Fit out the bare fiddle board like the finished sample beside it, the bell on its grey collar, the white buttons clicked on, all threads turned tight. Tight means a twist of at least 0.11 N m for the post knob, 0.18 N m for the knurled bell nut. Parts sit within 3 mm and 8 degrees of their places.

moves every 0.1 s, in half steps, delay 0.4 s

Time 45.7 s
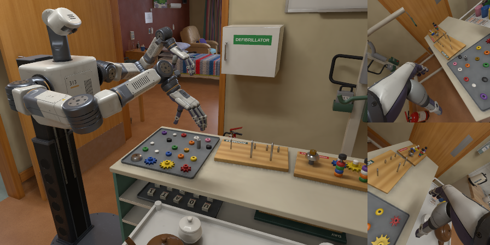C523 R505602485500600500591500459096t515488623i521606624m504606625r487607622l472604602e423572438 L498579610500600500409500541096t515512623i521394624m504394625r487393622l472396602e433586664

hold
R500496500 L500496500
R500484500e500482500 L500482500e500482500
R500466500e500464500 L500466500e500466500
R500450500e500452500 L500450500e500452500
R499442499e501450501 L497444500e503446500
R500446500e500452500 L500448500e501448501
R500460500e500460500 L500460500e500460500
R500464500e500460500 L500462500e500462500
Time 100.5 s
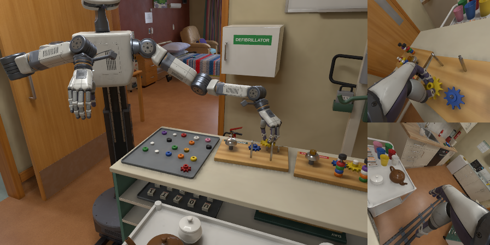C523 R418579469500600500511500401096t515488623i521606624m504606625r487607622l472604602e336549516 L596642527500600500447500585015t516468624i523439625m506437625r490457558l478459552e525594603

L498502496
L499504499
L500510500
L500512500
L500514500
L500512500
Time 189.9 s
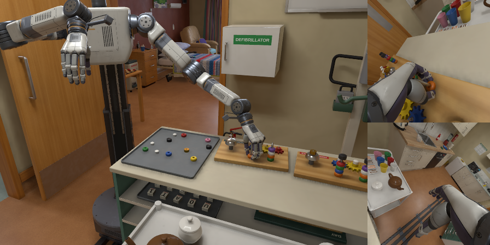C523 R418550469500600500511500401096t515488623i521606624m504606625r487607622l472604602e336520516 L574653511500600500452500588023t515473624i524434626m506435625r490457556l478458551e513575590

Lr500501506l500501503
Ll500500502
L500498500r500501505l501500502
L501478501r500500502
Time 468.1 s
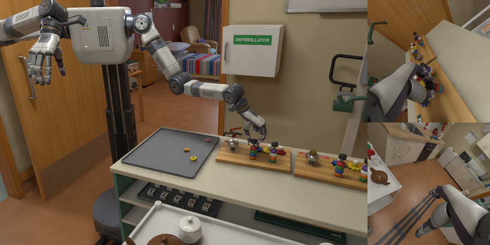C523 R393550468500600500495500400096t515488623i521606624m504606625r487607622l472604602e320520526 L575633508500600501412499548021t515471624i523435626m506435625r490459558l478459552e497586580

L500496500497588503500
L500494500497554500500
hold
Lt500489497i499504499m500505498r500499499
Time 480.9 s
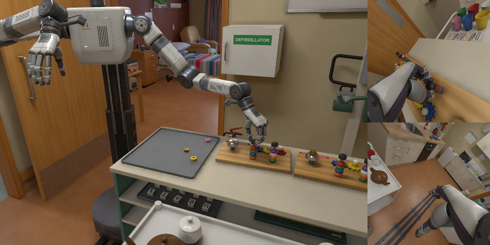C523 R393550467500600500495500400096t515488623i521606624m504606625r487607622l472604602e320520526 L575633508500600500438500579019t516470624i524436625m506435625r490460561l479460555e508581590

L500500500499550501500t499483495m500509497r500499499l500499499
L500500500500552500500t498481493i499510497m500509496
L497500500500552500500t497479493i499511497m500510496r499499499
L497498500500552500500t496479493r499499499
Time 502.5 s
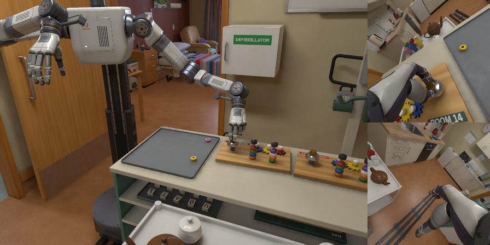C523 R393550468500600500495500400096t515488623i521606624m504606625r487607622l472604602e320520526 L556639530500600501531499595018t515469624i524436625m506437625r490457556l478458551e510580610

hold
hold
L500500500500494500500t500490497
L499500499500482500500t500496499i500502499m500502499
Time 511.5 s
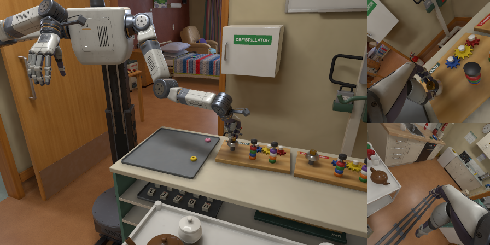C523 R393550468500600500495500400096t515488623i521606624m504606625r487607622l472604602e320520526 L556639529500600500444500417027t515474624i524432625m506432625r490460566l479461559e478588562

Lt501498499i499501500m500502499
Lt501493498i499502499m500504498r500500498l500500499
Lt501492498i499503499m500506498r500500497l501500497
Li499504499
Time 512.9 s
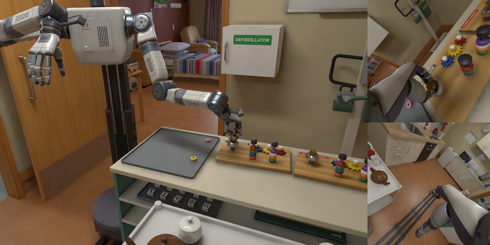C523 R393550467500600500495500400096t515488623i521606624m504606625r487607622l472604602e320520526 L556639529499600500422500438019t515469624i523436625m506435625r490460559l479460554e475593570

L501500501500610500500r499499499l500499499e572478616
L501500501499612501500r499498499
L501500501497610503500
L501500501497608503500
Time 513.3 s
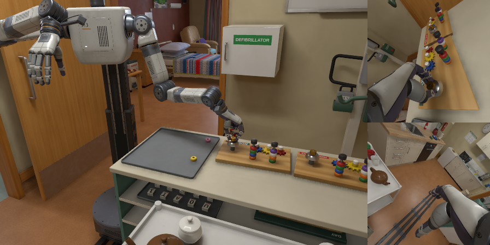C523 R393550468500600500495500400096t515488623i521606624m504606625r487607622l472604602e320520526 L556639530499600500401499511018t516469624i524436625m506435625r490459557l478459552e476599594

L501500501499604501500e592432528
L501502501499604501500
L501500501499604501500
L503500500499608501500e558454431
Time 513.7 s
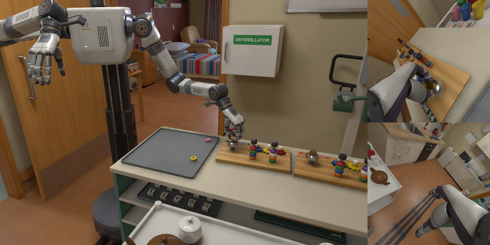C523 R393550468500600500495500400096t515488623i521606624m504606625r487607622l472604602e320520526 L556640530500600501437499578018t515469624i524436625m507435625r490457556l478458551e493592615

L501502499499610501500
L501502499499606501500t500490497i500504499
L501502499499600501500t500489497
L501500499499574501500
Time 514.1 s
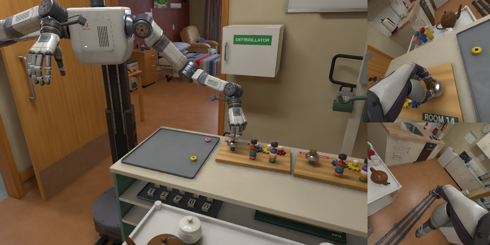C523 R393550468500600500495500400096t515488623i521606624m504606625r487607622l472604602e320520526 L556640530500600501505499600018t515469624i524437625m507435625r490457556l478458551e510579616

L501498499500536500500
Li499504499m499506498
L500500500
L500500500500500500500t499491497i499503499
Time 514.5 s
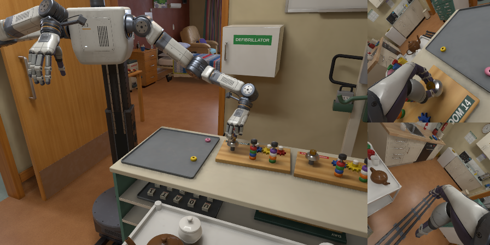C523 R393550468500600500495500400096t515488623i521606624m504606625r487607622l472604602e320520526 L557640530500600500571500570018t515469624i524437625m507436625r490457556l478458551e519570595

Lt499493498i499503500m500505499
hold
Lt499495499i500502500m500503499
L500500500500494500500t500498499i500501499m500501499
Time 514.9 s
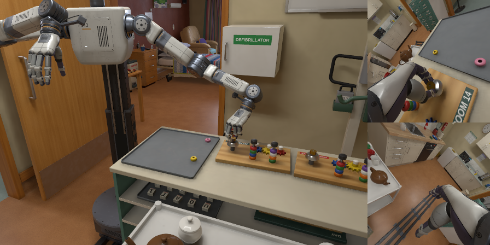C523 R393550468500600500495500400096t515488623i521606624m504606625r487607622l472604602e320520526 L557640530500600500581500558018t515469624i524437625m506436625r490457556l478458551e520567589

L500502500500480500500t500501500i500499500m500498500
L500502500501448499500t500503500i500496500m500497500
L499502501501416499500t500502500i500497500
L499500504500398500500
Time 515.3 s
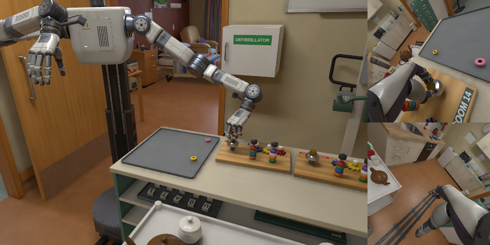C523 R393550468500600500495500400096t515488623i521606624m504606625r487607622l472604602e320520526 L557640530500600500581500558019t515470624i524437625m506436626r490457556l478458551e520567588

L499498504500394500500t500501500r500502502l500501502
L499498501500394500500t500502500r500501504l500501503e451540583
L499500499499398499500i500499500l501502505
L499502499499400499500r500500502e439546533
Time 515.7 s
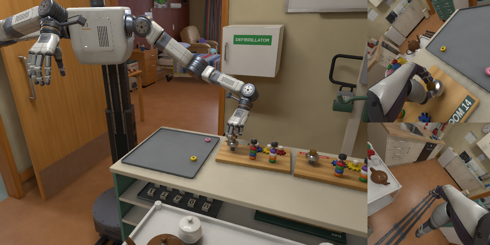C523 R393550467500600500495500400096t515488623i521606624m504606625r487607622l472604602e320520526 L557640530500600501558499582024t515472624i524434625m506433625r490457556l478458551e517572601

L499502499500400500500r500500502
L500500497500398500500r500500502l500500502e414566472
L500500497500394500500r500500503
L498502496501390499500l501501502
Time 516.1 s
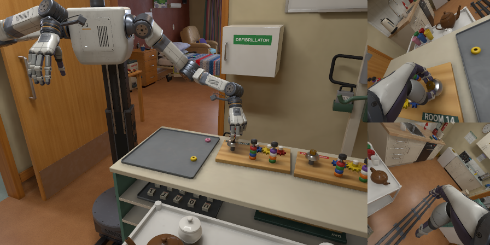C523 R393550468500600500495500400096t515488623i521606624m504606625r487607622l472604602e320520526 L556640530500600501489499599026t515474624i524433625m506432626r490458559l478459554e508580618

L498502496503390500500r500500502l501500501
L498502496503390500500r500500502l501500501
L497502497503390500500l500500501
L497502497503390500500
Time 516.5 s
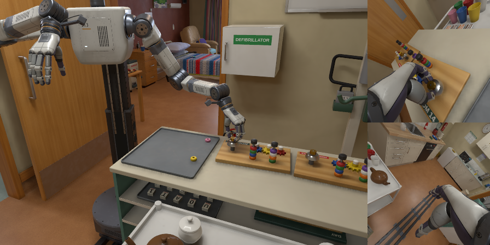C523 R393550468500600500495500400096t515488623i521606624m504606625r487607622l472604602e320520526 L557640530499600500426500568027t515474624i524432625m506432626r490458562l478460557e492592615

L497502497501390501500r500501501e491476377
L498500496501390501500
L498500496503390503500r500501501l501500501
L498500496503418503500r500501501
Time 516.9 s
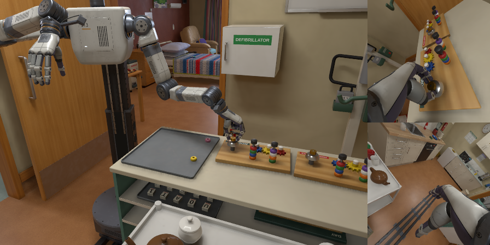C523 R393550467500600500495500400096t515488623i521606624m504606625r487607622l472604602e320520526 L557640530500600499400500498027t515474624i524432625m506432626r490458564l479460558e478599593

L497500497503460503500
L497500500
L497500500501498501500
hold
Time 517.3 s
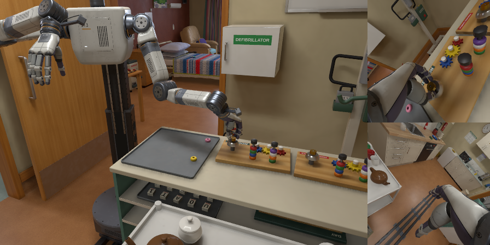C523 R393550468500600500495500400096t515488623i521606624m504606625r487607622l472604602e320520526 L557640530500600499430499429027t515475624i524432625m506432626r490459565l478461559e477592570

hold
hold
hold
hold
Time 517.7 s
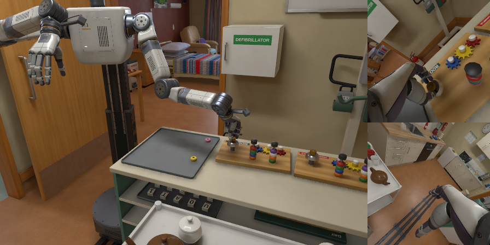C523 R393550468500600500495500400096t515488623i521606624m504606625r487607622l472604602e320520526 L556640530500600500444500417027t515475624i524432625m506432626r490460566l479461560e480588564

hold
Lt500496500i500504500m500505500
hold
Lt500496500i500504500m500505500
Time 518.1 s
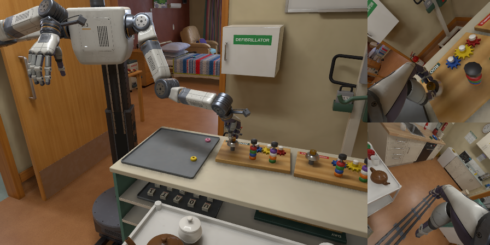C523 R393550467500600500495500400096t515488623i521606624m504606625r487607622l472604602e320520526 L556640529500600500444500417027t515475624i524432625m506432626r490460566l479461560e480588564

Lt500496500i500504500m500504499
Lt501498500i499501500m500502499
Lt501493498i499503499m500504498r500499498l500500498
Lt502488496i499505498m500505497r500500497
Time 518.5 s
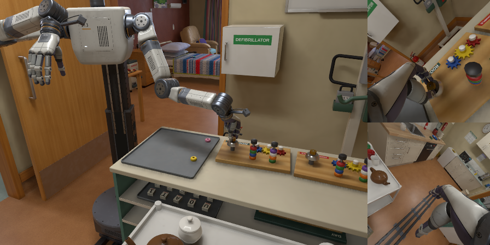C523 R393550468500600500495500400096t515488623i521606624m504606625r487607622l472604602e320520526 L556640529500600500444500417021t515472624i524435625m506436626r490460566l479461560e480588564

Ll501500497
Lt501488497i499506498m500506498r500500497
L500500500500502500500r500500497l501500497
L499500499500512500500
L499500499499548499500r500500497l500500498
L500500500497586500500l500500498
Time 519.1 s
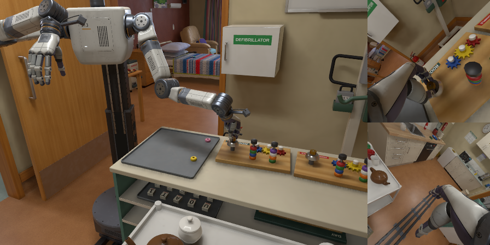C523 R393550468500600500495500400096t515488623i521606624m504606625r487607622l472604602e320520526 L556640529499600500444500417018t515470624i524436625m506438625r490460563l479461557e480588564

L499500501500606500500e483550612
L500500500500610500500r500499498l500499498
L500500500500612500500
L500500500497612500500
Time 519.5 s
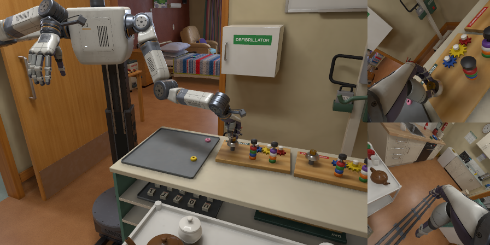C523 R393550467500600500495500400096t515488623i521606624m504606625r487607622l472604602e320520526 L556640529500600500428500431018t515469624i524436625m506438625r490460560l479461555e478591567

L500500500497610500500i499507498r500499498l500499499e551490621
L500500500499610501500
L500500500499610501500
L499500501499608501500t500489497r499498499l500499499
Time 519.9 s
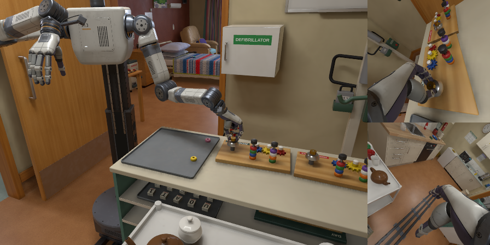C523 R393550468500600500495500400096t515488623i521606624m504606625r487607622l472604602e320520526 L556640530500600501400500501018t515469624i524435625m506438625r490459558l479460553e477599590

L499500501499604501500
L499500501499602501500e590428526
L499500501499602501500
L499500501499600501500e559454462
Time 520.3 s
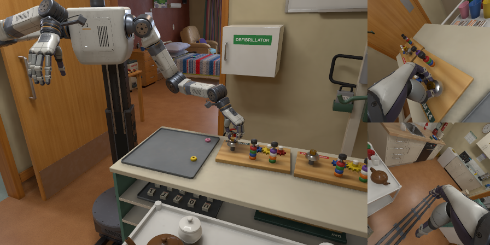C523 R393550468500600500495500400096t515488623i521606624m504606625r487607622l472604602e320520526 L556640530500600501430499571018t515469624i524436625m506438625r490459556l478459552e490594613

L500500500500604503500
L500500500500608503500
L500500500500604503500
L500500500499600501500
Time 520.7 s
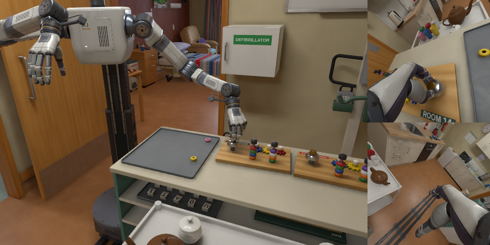C523 R393550468500600500495500400096t515488623i521606624m504606625r487607622l472604602e320520526 L557640530501600501494499600017t515469624i524436625m506437625r490457556l478458551e508580619

L500500500499580501500
L499498501500546500500
hold
L500500503500502500500
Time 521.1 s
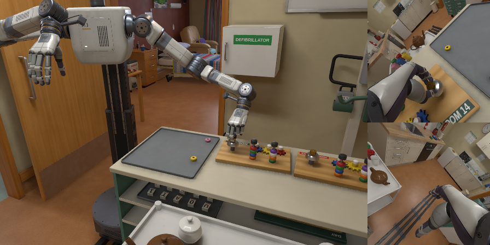C523 R393550468500600500495500400096t515488623i521606624m504606625r487607622l472604602e320520526 L557640530500600500562500579017t514469624i524436625m506438625r490457556l478458551e518571603

hold
hold
L500498500501494499500t500490497i499505499m500505498
L500500500501484499500t500496499i500502499m500502499
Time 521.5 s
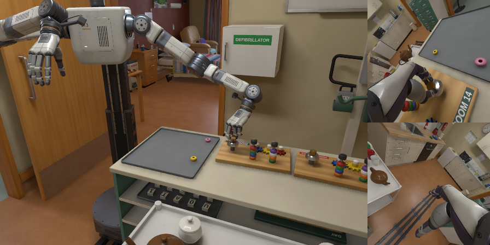C523 R393550467500600500495500400096t515488623i521606624m504606625r487607622l472604602e320520526 L557640530500600500581500558018t515470624i524436625m506438625r490457556l478458551e520566589

L499500501500452500500t500501500i500499500m500499500
L499500501500422500500t500503500i500497500m500497500
L499500504500402500500t501503500i500496500m500496500
L499500501500394500500i500498500
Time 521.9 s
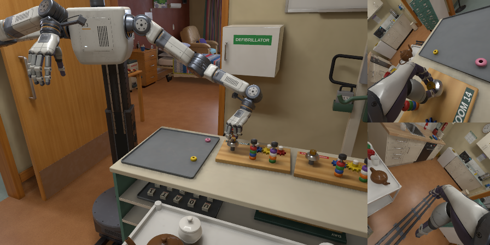C523 R393550467500600500495500400096t515488623i521606624m504606625r487607622l472604602e320520526 L557640529500600500580500560018t514470624i524436625m506438625r490457556l478458551e520566589

L500498500499394499500i500501500e458536592
L500498497499398499500i500501500
L499500499499402499500e451538544
L500500497499406499500m500499500r500501501l500501501
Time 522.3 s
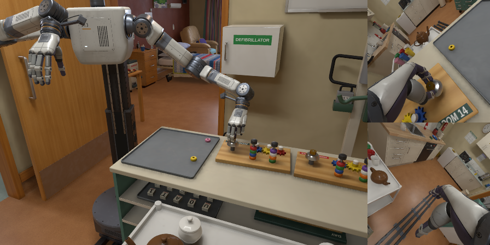C523 R393550468500600500495500400096t515488623i521606624m504606625r487607622l472604602e320520526 L556640530500600501537499593025t514473624i524433625m506434625r490457556l478458551e517572606

L499500499499404499500i500499500r500501502l500500503e423564489
L500500497500398500500r501503503l501502505
L500500497500392500500r500502503
L500500497501390499500r500501503
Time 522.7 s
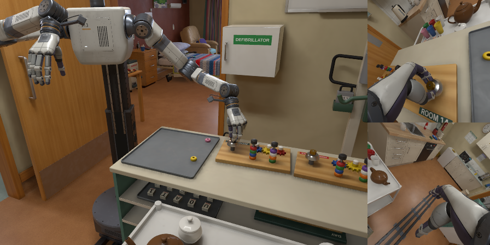C523 R393550468500600500495500400096t515488623i521606624m504606625r487607622l472604602e320520526 L556640530499600501468499595025t515474624i524434625m506433625r490457556l478458551e509579621

L498500496503390500500t500501500r500500502l501501502
L498500496503390500500r500500502l501501502
L500502497503390500500i500499500r500500502l500501502
L499502499503390500500r500500502l500500502e480488378
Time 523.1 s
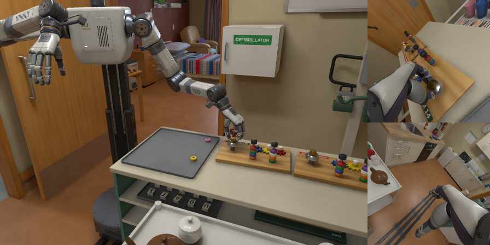C523 R393550468500600500495500400096t515488623i521606624m504606625r487607622l472604602e320520526 L557640530499600499414500551026t515474624i524433625m506432625r490460559l478460556e492592614

L497502497503390500500r500500502l500500502
L500500497503392500500r500500502
L498498496503404503500r500500502
L498498496503440503500r500500502
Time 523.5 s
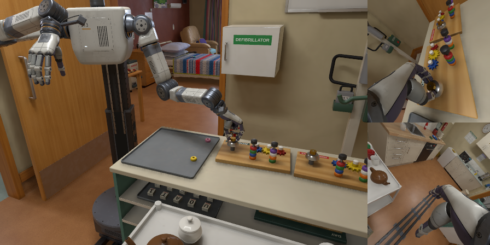C523 R393550468500600500495500400096t515488623i521606624m504606625r487607622l472604602e320520526 L557640530500600499403500476027t514474624i524432625m506432625r490460562l479461558e479598592

Lr500500502
L499500501
hold
hold
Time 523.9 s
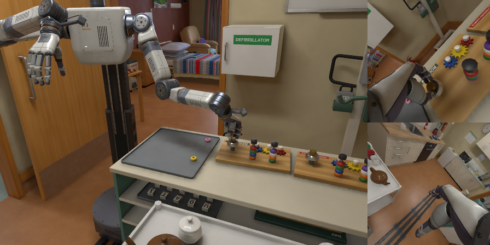C523 R393550467500600500495500400096t515488623i521606624m504606625r487607622l472604602e320520526 L556640529500600499441500419027t514474624i524432625m506432625r490460564l478461559e480591569

hold
Lt501496500i500506500m500505500
Li500508500
Lt500496500i500503500m500505500
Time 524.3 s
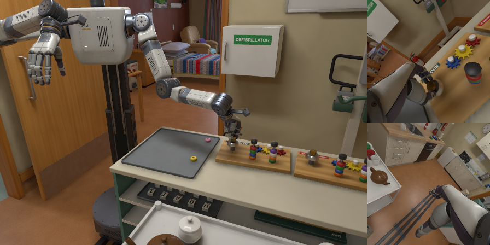C523 R393550468500600500495500400096t515488623i521606624m504606625r487607622l472604602e320520526 L556640529500600500444500417027t514474624i524432625m506432625r490460566l479461560e481589565

Lt500496500i500498500m500500499
Lt500497499i499501499m500502499
Lt501492498i499504499m500504498r500499498l500500498
Li499505499m500506498r500500497l501500497
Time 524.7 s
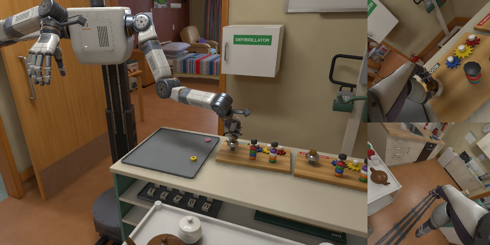C523 R393550467500600500495500400096t515488623i521606624m504606625r487607622l472604602e320520526 L556640529500600500444500417021t515472624i524436625m506435626r490460566l479461560e481589566

hold
L500500500500514500500r500500497l501499497
L500500500499554499500t500493498r500500497
L500500500499590499500l500500498
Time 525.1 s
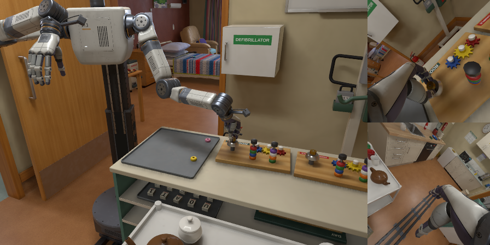C523 R393550467500600500495500400096t515488623i521606624m504606625r487607622l472604602e320520526 L556640529500600500444500417019t515470624i524436625m506436625r490460565l478461559e481589565

L499500501500606500500t500491497i500505499r500500497l500500498e490544616
L500502500500610500500t500493498i500504499m500504499l500500498
L500502500499612501500r500499497l500499498
L500500500497610500500t500491498i499504499m500505499l500499498
